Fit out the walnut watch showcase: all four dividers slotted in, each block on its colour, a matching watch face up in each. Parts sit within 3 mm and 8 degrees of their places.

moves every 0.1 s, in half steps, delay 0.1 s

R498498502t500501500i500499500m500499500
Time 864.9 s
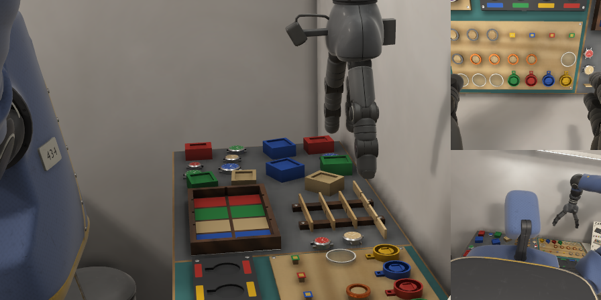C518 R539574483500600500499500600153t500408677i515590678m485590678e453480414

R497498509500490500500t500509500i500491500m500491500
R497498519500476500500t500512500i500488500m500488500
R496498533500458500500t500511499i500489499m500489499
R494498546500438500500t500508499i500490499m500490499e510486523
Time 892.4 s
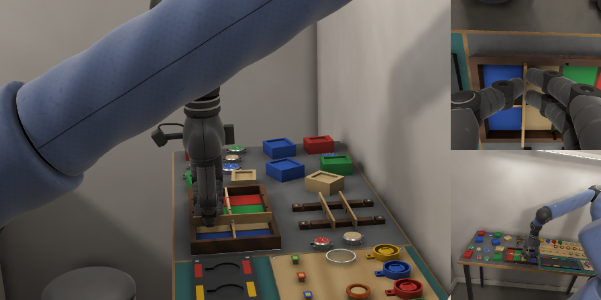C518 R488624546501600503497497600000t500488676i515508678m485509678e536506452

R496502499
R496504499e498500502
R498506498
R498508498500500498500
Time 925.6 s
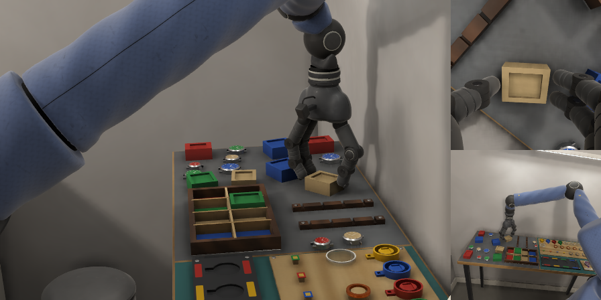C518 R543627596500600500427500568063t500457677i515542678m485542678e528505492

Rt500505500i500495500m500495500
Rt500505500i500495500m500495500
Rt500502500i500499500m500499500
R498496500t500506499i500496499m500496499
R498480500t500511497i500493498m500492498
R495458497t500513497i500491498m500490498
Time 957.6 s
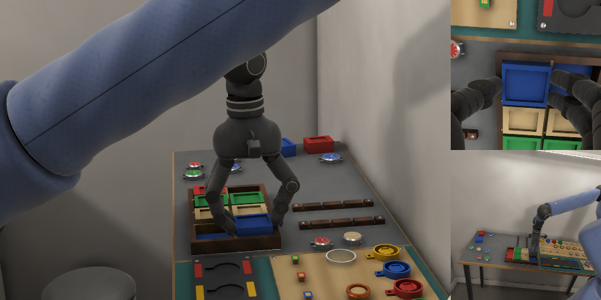C518 R506625539503600499400503493058t500459677i515539678m485539678e533503442

hold
Rm500502500
R498490500
R498470500i500501500e492488487
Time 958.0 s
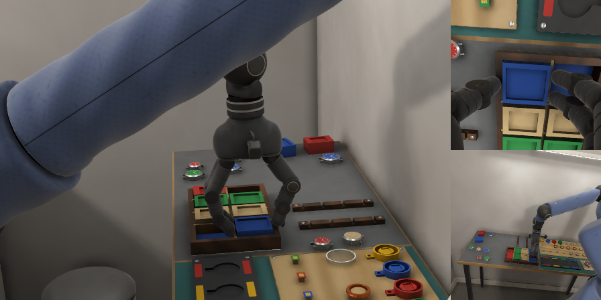C518 R506625539503600499400503493063t500456677i515541678m485541678e533503442

R502454514500504500500t500497500i500504500m500504500e487478494
R516454556500520502500e492480534
R531466596500534502500t500497500e497490574
R537484617500542500500e500500595
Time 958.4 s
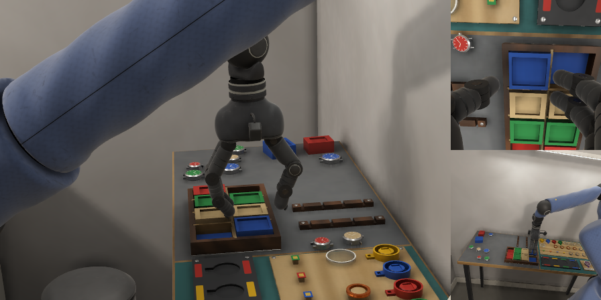C518 R508617544502600499400502500068t500454677i515544678m485544678e531499444

R539494619502544498500e499508602
R539496617502544498500e497510600
R539496617502544500500e495516600
R539498619504544499500e493522603
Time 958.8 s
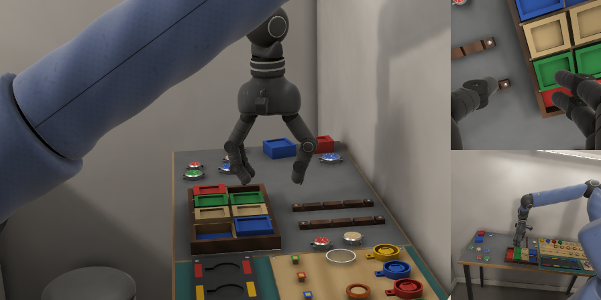C518 R517615570501600498405502532070t500453677i515545678m485545678e530499467

R539500619504544497500e490524603
R539498619502544498500e486528606
R539498619502544498500e480530607
R539498621504544497500e474534610
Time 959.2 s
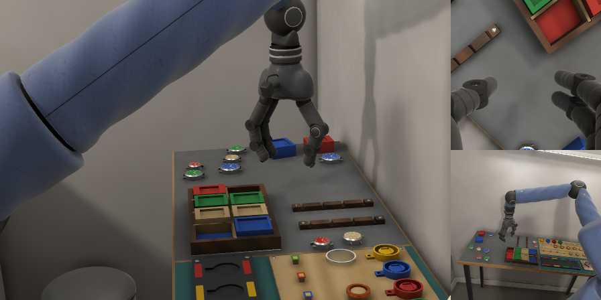C518 R526615596500600498421501561070t500453677i515545678m485545678e527504490

R541498619504544497500e469536611
R539498619502544498500
R539498619502544498500
R536502612502542498500
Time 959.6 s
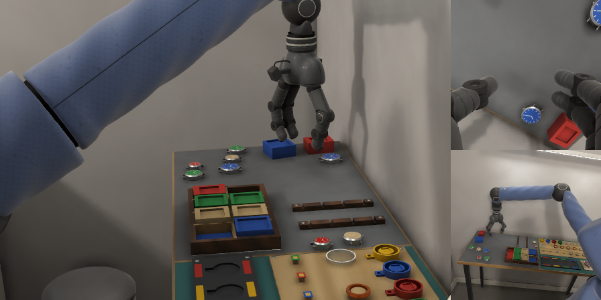C518 R536615622500600499446501584070t500453677i515545678m485545678e519511516

R536502603502538498500
R532506590502532498500
R526512577502528498500e425556606
R519516562501524496500e426548590
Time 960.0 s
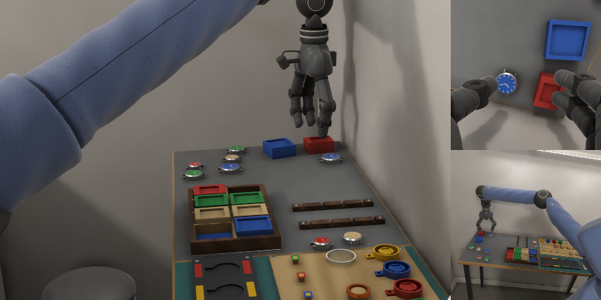C518 R544616645499600499472500596070t500453677i515545678m485545678e506523542

R511518543501516496500e448540562
R506522523501508496500e474530535
R505510507502504498500e491518516
hold
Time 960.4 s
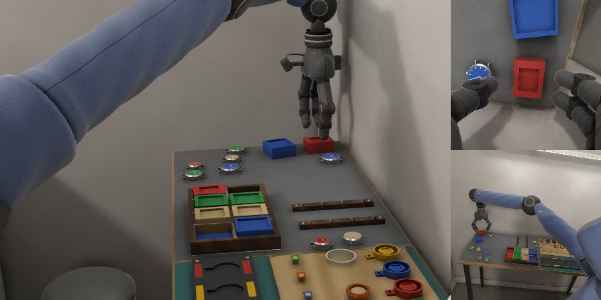C518 R547620655500600499485500599070t500453677i515545678m485546678e494530556

hold
R496498499
R496504501t500505500i500495500m500495500
R496514503
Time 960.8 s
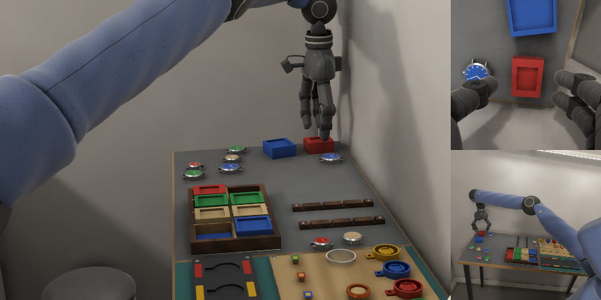C518 R547621656500600500485500599070t500453677i515545678m485546678e495530555

R496522503t500505500i500495500m500495500
R496524501t500501500i500499500m500499500
R496520499t500505499i500497499m500496499
R498512498t500505500i500495500m500495500
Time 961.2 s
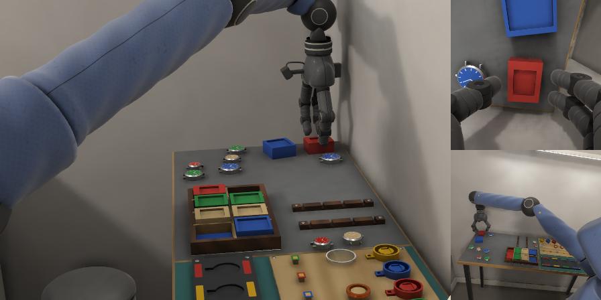C518 R547625656500600500485500599060t500458677i515541678m485541678e495532556

R498504498t500505500m500495500
Rt500504500i500496500m500495500
R495498497t500505500i500495500m500495500
Rt500505500m500495500
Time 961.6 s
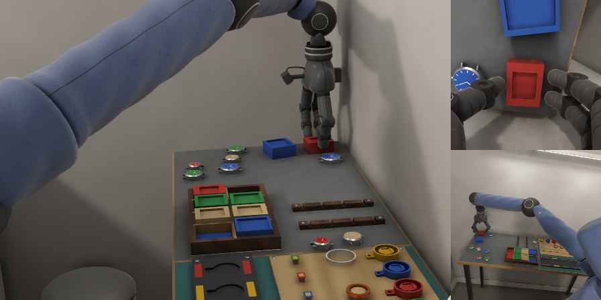C518 R547627656500600500485500599050t500463676i515536678m485536678e496533556

R498498498t500505500i500496500m500495500
Rt500499500i500496500m500495500
R496490499t500502500i500499500m500498500
R496470499t500507498i500496499m500496499
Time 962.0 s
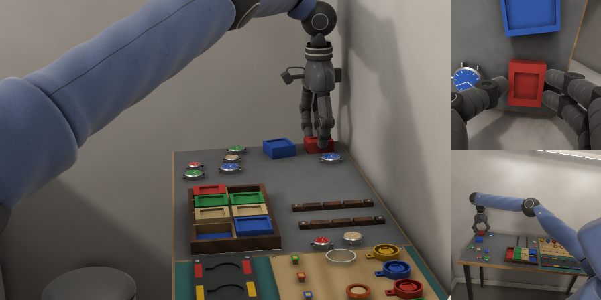C518 R547627656500600500485500599043t500467677i515532678m485531678e496533556

R492448489t500513497i500494499m500493498e485466496
R478430465500502498500t500513496i500492498m500492497e506430464
R465432439i500491498m500490498e535420431
R454456421498502500500t500512497i500490498e551430410
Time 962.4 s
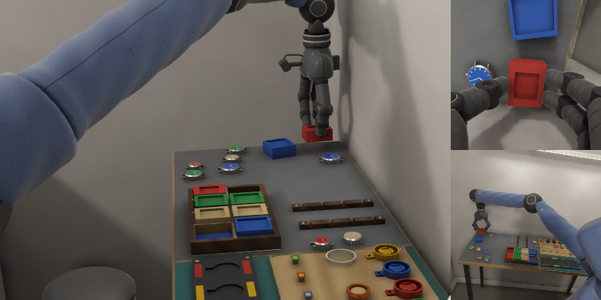C518 R545618653501600500486500599040t500469676i515532678m485531678e496523551

R448482410498502500500m500490498e560446402
R442494402498504500500e561456398
R439496397498504498500
R435498394
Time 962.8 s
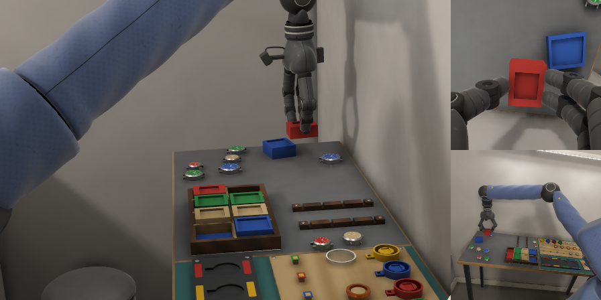C518 R535612635502600500488501599040t500469676i515531678m485531678e509508527

R435498394496502501500
R437500395496504501500e520462419
R437500395496504501500e507452422
R433498394496504501500e515470422
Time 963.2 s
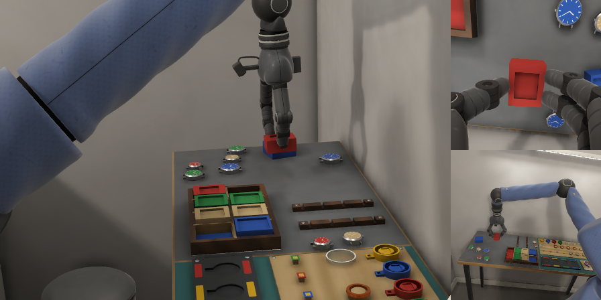C518 R521612612504600499490502599040t500469676i515531678m485531678e518500505

R437504395496504501500e522488427
R445512406496504501500e522498437
R452518421496502501500e522506452
R467524449e518512475
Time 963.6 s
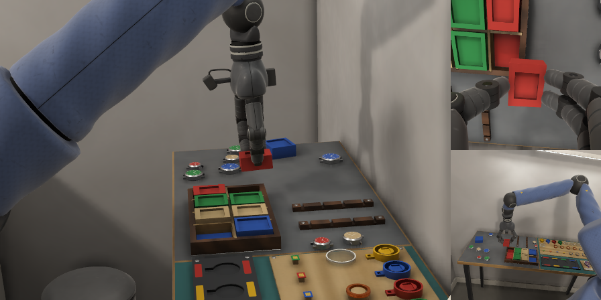C518 R508613589505600498493503600040t500469676i515531678m485531678e521494488

R481526473
R492516489
hold
hold
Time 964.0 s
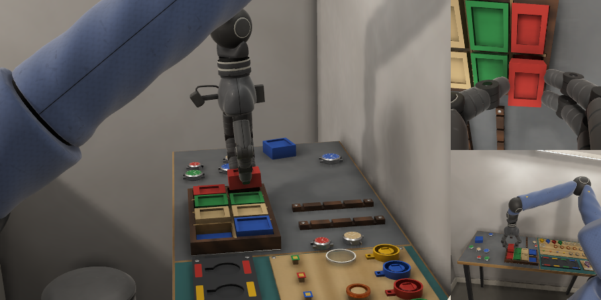C518 R504618582505600497493504600040t500469676i515531678m485531678e524496484

hold
R498500500
R498504498
R500506498502498502500
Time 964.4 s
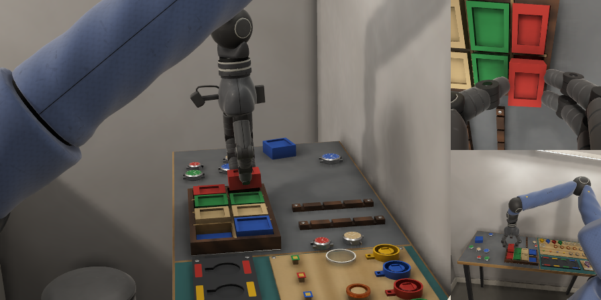C518 R504618582505600496493504600040t500469676i515531678m485531678e524496484

R500508498
R498510498
R496508503
R495504505
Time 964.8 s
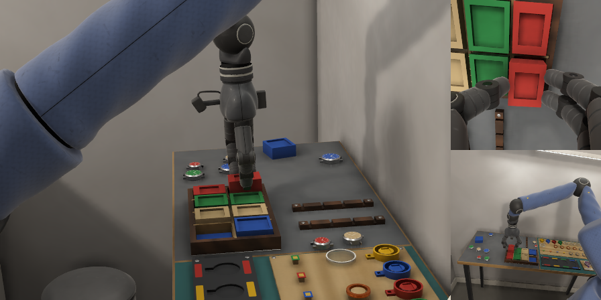C518 R504621581504600497492503600040t500469676i515531678m485531678e526498483

R492500503502500502500
R496500501503500504500
R500502498503500504500
R500506498505500503500
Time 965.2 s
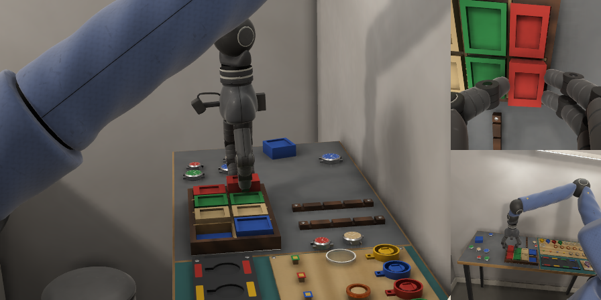C518 R503621582502600498492502600040t500469676i515531678m485531678e527499483

R500506498
R498498500500500500500
hold
hold
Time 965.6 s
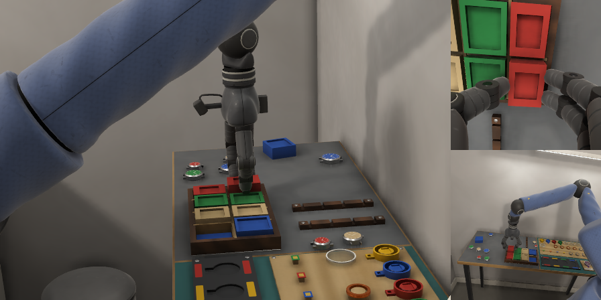C518 R503622582501600500492500600040t500469676i515531678m485531678e528501481

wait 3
Rt500510497i500491497
Rt500505499i500496499m500496499
Rt500499500i500501500m500501500
Rt500498500i500502500m500502500
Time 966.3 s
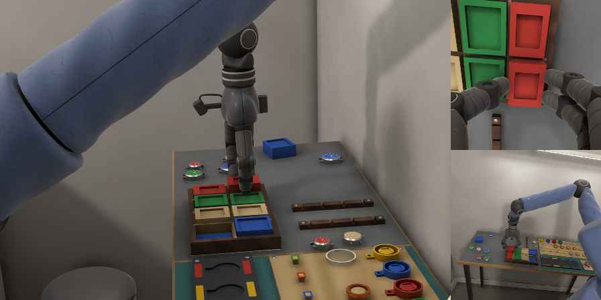C518 R503622582501600500492500600041t500469676i515532678m485531678e528501481

Rt500497500i500503500m500503500
Rt500497500i500503500m500503500
Ri500502500
hold
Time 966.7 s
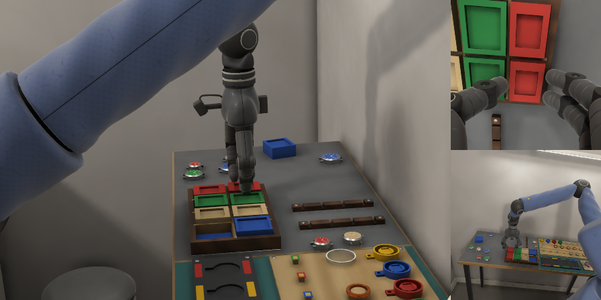C518 R504622582501600500492500600047t500465676i515535678m485534679e528501481

hold
hold
R499476508i500499500
R504458522500498500500t500495500i500503500m500504500
R515462562500494500500t500489500i500510500m500510500
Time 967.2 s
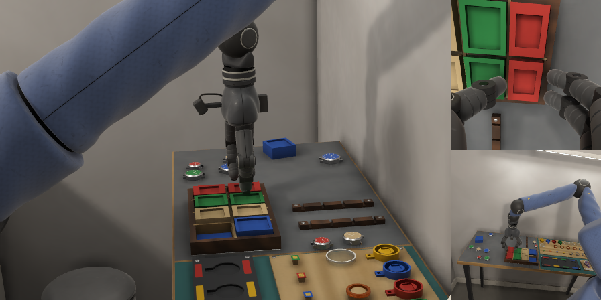C518 R504621582501600500492500600049t500464676i515535678m485535679e527500481

R526480603500490500500e470498584
R534494624500488500500e464506606
R534496626500486498500e462514608
R536498624502486498500e458520609
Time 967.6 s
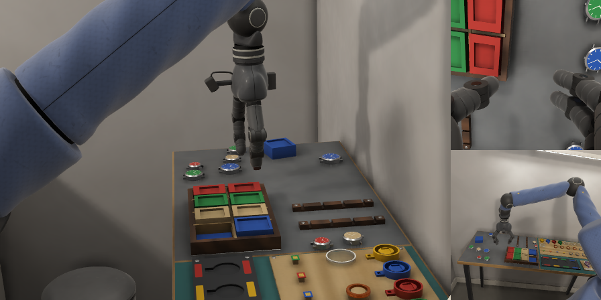C518 R509615602500600499485501599068t500454676i515544678m485544679e521499497

R536498626502488500500e452524612
R536498626502488500500e447530615
R534502626502486498500e441538616
R530508617504488497500e440546612
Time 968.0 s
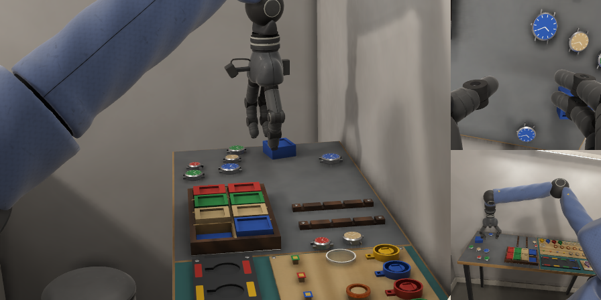C518 R518615629499600499476501597069t500453676i515545678m485545678e510503522

R528514601504490497500e444550599
R520522568502492498500
R510524537502496498500
R504516513
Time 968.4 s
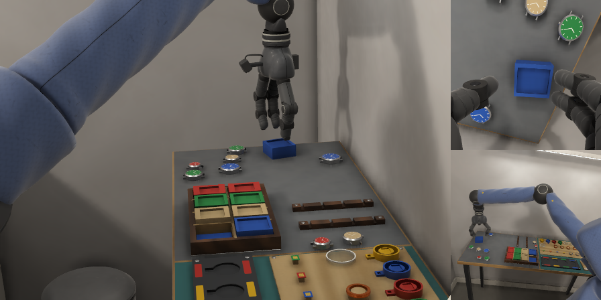C518 R524619650499600499468501595069t500453676i515545678m485545678e498512543

hold
hold
R496498501
hold
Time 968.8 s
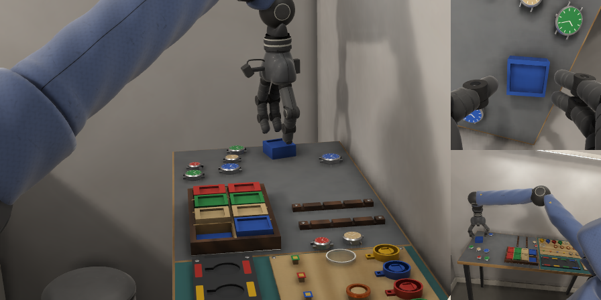C518 R525621652500600500468500595069t500453676i515545678m485545678e498514544

hold
R496510501500502500500
R496520503500504500500
R498526502
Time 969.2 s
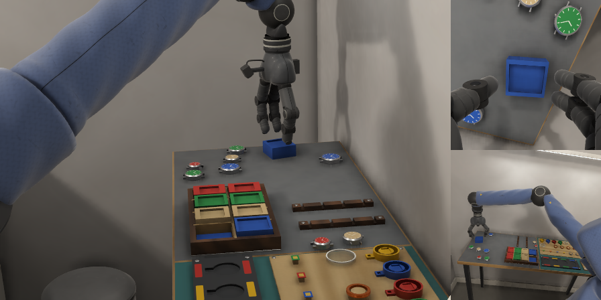C518 R524622652500600500468500595069t500453676i515545678m485545678e498515544

R498520502t500504500i500496500m500496500
R496514501t500505500i500495500m500495500
R496508499t500505500i500495500m500495500
Rt500505500i500495500m500494500
